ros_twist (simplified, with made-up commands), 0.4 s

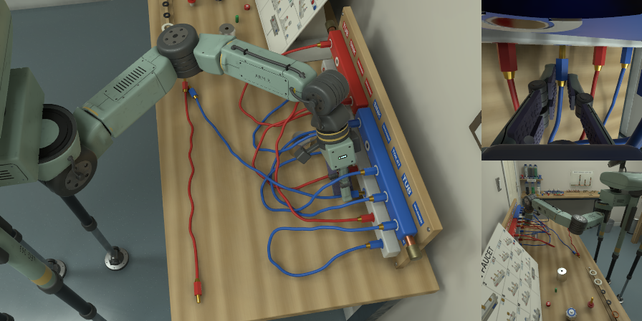R 812 -113 61, 21 -44 -87, 1 -89 45, 14. Base. Camera 516 -519 935, 8 51 -86, 99 -16 0

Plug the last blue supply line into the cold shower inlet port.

twist: {linear: {x: 0.042, y: 0.001, z: -0.003}, angular: {x: -0.01, y: -0.04, z: 0.01}}
gripper: {position: 0.000}
cmd_vel: {linear: {x: -0.001, y: 0.000}, angular: {z: 0.000}}
